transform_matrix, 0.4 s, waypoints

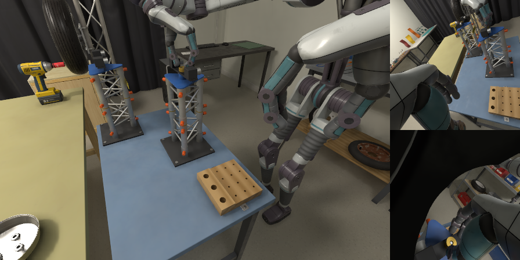R 604 -96 1100, -4 4 -100, -70 72 6, 26, tips 22 35 153, 34 80 155, 9 81 155. L 562 380 1134, 0 0 -100, -70 71 0, 48, tips 21 -24 153, 34 -92 155, 10 -93 155. Base. Camera 797 528 1283, -29 -75 -60, -93 36 -1
right matrix: -0.717 -0.696 -0.038 0.604 -0.697 0.716 0.042 -0.096 -0.002 0.057 -0.998 1.100; gripper: 0.026; thumb: 0.022 0.035 0.153; index: 0.034 0.080 0.155; middle: 0.009 0.081 0.155
left matrix: -0.714 -0.701 -0.002 0.562 -0.701 0.714 -0.004 0.380 0.004 -0.001 -1.000 1.134; gripper: 0.048; thumb: 0.021 -0.024 0.153; index: 0.034 -0.092 0.155; middle: 0.010 -0.093 0.155
base: 0.000 0.000 0.000

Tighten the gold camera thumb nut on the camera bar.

right matrix: -0.724 -0.689 -0.037 0.604 -0.690 0.723 0.042 -0.095 -0.002 0.056 -0.998 1.089; gripper: 0.014; thumb: 0.021 0.037 0.153; index: 0.034 0.072 0.155; middle: 0.009 0.073 0.155
left matrix: -0.714 -0.701 -0.002 0.562 -0.701 0.714 -0.003 0.380 0.004 -0.001 -1.000 1.134; gripper: 0.049
